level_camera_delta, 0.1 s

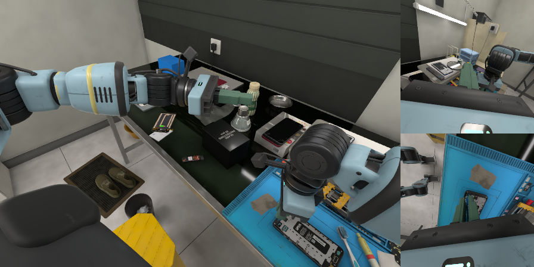R 192 432 213, -1 100 0, 32 0 95, 7. L 104 220 367, 97 0 -23, -23 0 -97, 0. Base. Camera 508, 0 66 75, 100 0 0

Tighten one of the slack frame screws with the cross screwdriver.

R500500499501445500497 L500500500500500500501 B500500500
